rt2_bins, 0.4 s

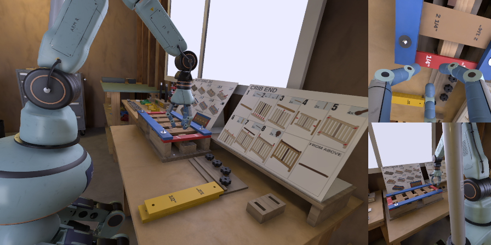R 381 -43 136, 0 1 -100, 95 -30 0, 39, tips 0 -28 147, 24 13 147, -24 14 146. Base. Camera 81 -641 340, 45 85 -28, 89 -44 8

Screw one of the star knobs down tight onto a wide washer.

0 185 88 120 127 129 161 185 128 128 128 128 128 128 128 128 128 128 128 128
